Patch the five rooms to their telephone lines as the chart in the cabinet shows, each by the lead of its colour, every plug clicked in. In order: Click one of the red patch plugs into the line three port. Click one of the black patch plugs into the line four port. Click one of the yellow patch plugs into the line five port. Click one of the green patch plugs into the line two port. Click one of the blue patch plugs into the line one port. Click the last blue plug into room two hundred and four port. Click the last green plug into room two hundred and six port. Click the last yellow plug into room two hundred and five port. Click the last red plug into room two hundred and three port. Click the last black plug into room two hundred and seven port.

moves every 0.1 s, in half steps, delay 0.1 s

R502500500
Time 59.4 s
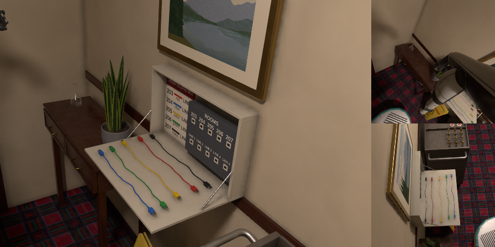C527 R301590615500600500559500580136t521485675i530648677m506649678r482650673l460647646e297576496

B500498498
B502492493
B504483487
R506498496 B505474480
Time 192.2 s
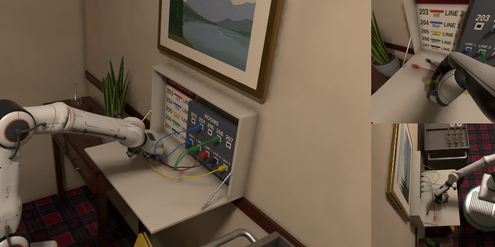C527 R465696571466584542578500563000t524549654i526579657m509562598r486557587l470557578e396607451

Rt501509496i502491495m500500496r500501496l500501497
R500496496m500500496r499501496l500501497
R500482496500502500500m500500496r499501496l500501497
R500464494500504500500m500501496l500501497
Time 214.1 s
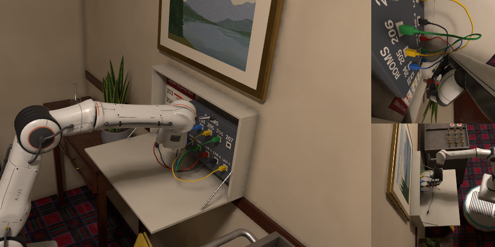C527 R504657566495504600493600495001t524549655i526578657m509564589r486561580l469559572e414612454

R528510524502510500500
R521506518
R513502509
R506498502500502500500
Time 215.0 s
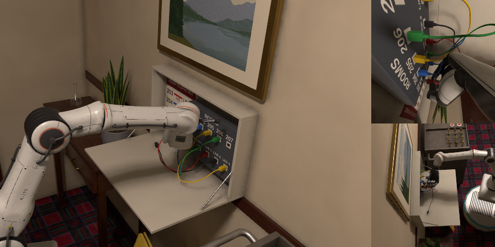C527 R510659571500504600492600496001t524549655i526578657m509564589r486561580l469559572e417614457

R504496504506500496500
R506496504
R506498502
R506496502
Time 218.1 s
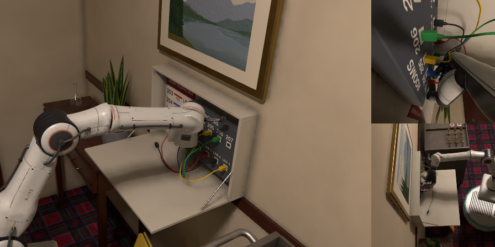C527 R515659575500501600493600499007t525546655i525587656m509561604r486557593l470555583e422617460

R496498496i500501500r500500501
R493498485t499501500
R486496475t499497500i499504500
R475496462t498491500i498510500
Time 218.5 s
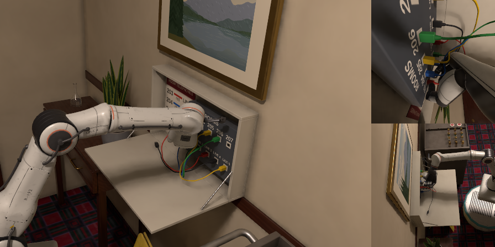C527 R513659572500501600494600499008t525546655i525589656m509562605r486557594l470555585e420615458

R463496453500500502500t499489501i498513500
R450496448t499492500i498511499
R440492449t500497500i499504500
R434480449i500497500
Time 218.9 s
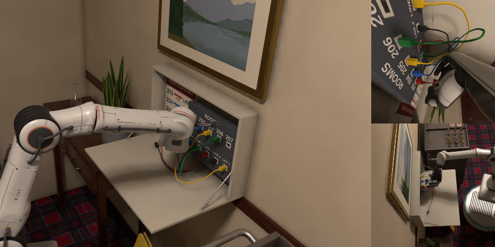C527 R505658563501501600493600499025t523536655i523602656m509562605r486557594l470555585e413611453

R432468451
R431456453498498500500i500496500
R433450459498496498500i500498500
R444458474497494492500
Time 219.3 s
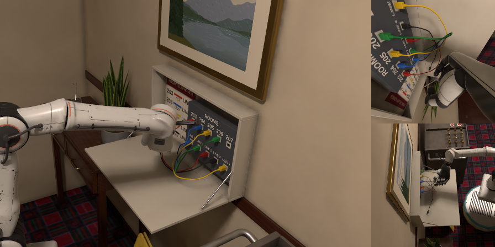C527 R489650552501501600494600499023t524536655i524598656m509562605r486557594l470555585e393606443

R456470493493490485500
R471484516492484479500
R482494531490480473500
R487502539490480471500
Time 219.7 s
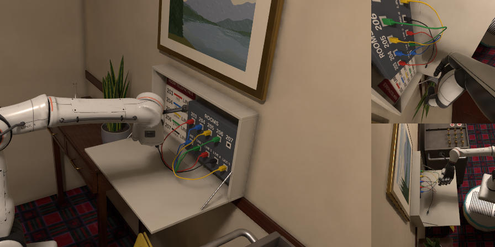C527 R482647553493507600507600494023t524536655i524598656m509562605r486557594l470555585e389606441

R487502539490482471500
R487502539488482469500
R485500539488482469500
R485500539490482471500
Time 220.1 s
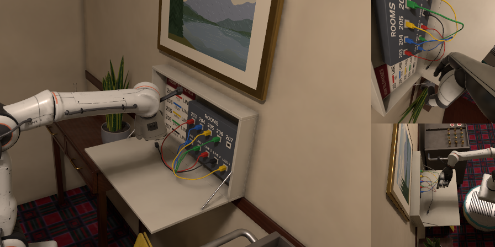C527 R479648562481518596531594488023t524536655i524598656m509562605r486557594l470555585e391606443

R487500541490482471500
R487502539490482469500
R485500541490482469500
R485500539490482471500
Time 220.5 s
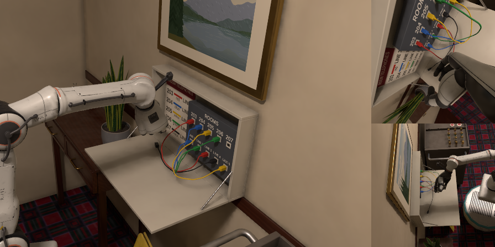C527 R475650571473532591553584487023t524536655i524598656m509562605r486557594l470555585e394606446

R485500539490482469500
R485502539490482469500
R483502539490482471500
R487508537490482471500
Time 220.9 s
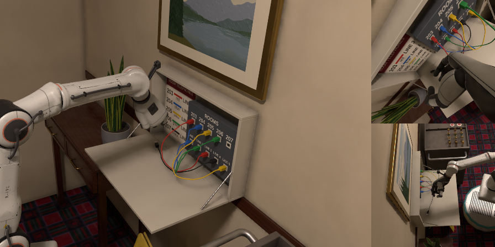C527 R472651580469546583572568489023t524536655i524598656m509562605r486557594l470555585e396607450

R493520536490482469500
R500534530492482469500
R504544524492484469500
R506552523490484471500
